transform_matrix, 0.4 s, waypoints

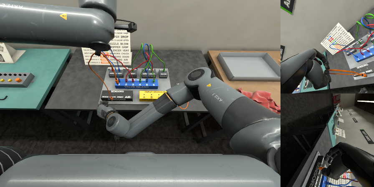R 394 178 128, 68 -10 -72, 19 98 5, 24, tips 16 27 124, 25 67 124, 6 67 125, -14 68 121. L 487 166 442, -10 32 -94, -94 -33 -1, 0, tips 18 -38 108, 24 -52 109, 6 -45 63, -14 -43 56. Base. Head 0 57. Camera 120 0 715, 54 0 -84, 0 -100 0
right matrix: -0.704 0.189 0.685 0.394 0.171 0.981 -0.095 0.178 -0.690 0.050 -0.722 0.128; gripper: 0.024; thumb: 0.016 0.027 0.124; index: 0.025 0.067 0.124; middle: 0.006 0.067 0.125; ring: -0.014 0.068 0.121
left matrix: 0.312 -0.944 -0.104 0.487 -0.889 -0.329 0.318 0.166 -0.335 -0.007 -0.942 0.442; gripper: 0.000; thumb: 0.018 -0.038 0.108; index: 0.024 -0.052 0.109; middle: 0.006 -0.045 0.063; ring: -0.014 -0.043 0.056
base: 0.000 0.000 0.000
head: -0.001 0.999

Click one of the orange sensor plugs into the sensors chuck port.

right matrix: -0.704 0.189 0.685 0.398 0.171 0.981 -0.095 0.178 -0.690 0.050 -0.722 0.129; thumb: 0.017 0.026 0.123; ring: -0.015 0.068 0.121
left matrix: 0.312 -0.945 -0.100 0.512 -0.890 -0.328 0.318 0.167 -0.333 -0.010 -0.943 0.441; gripper: 0.001; thumb: 0.018 -0.044 0.105; index: 0.024 -0.047 0.106; ring: -0.013 -0.043 0.056
